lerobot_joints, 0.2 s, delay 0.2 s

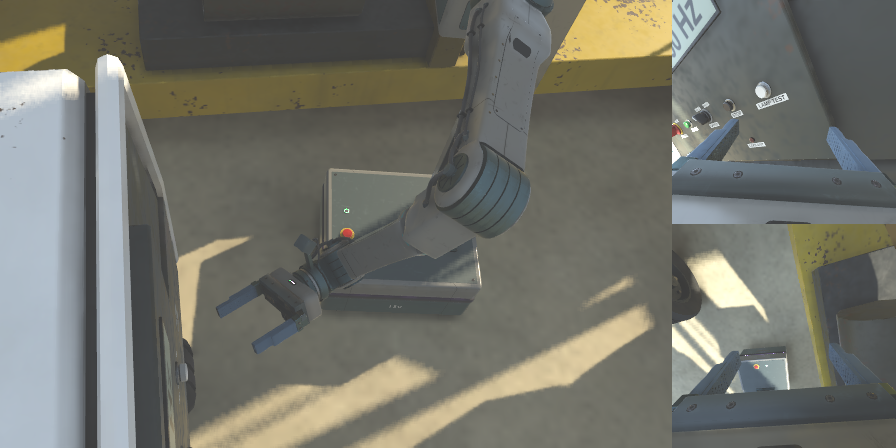R joints 48 0 68 0 -116 0, 724 -240 1084, 0 0 -100, 0 -100 0, 110. L joints -65 106 102 -34 -82 127, 486 710 1122, 80 60 4, 53 -68 -51, 110. Torso joints 917. Camera 457 1095 2127, -11 -50 -86, -99 1 12
{"right_j1.pos": 47.9, "right_j2.pos": 0.1, "right_j3.pos": 67.8, "right_j4.pos": 0.0, "right_j5.pos": -115.6, "right_j6.pos": -0.1, "right_grip.pos": 100, "left_j1.pos": -64.9, "left_j2.pos": 105.5, "left_j3.pos": 101.6, "left_j4.pos": -34.1, "left_j5.pos": -82.0, "left_j6.pos": 127.0, "left_grip.pos": 100, "t1.pos": 917.1}

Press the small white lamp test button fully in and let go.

{"right_j1.pos": 47.9, "right_j2.pos": 0.1, "right_j3.pos": 67.8, "right_j4.pos": 0.1, "right_j5.pos": -115.6, "right_j6.pos": 0.0, "right_grip.pos": 100, "left_j1.pos": -65.5, "left_j2.pos": 106.0, "left_j3.pos": 101.9, "left_j4.pos": -33.8, "left_j5.pos": -82.8, "left_j6.pos": 127.3, "left_grip.pos": 100, "t1.pos": 917.1}
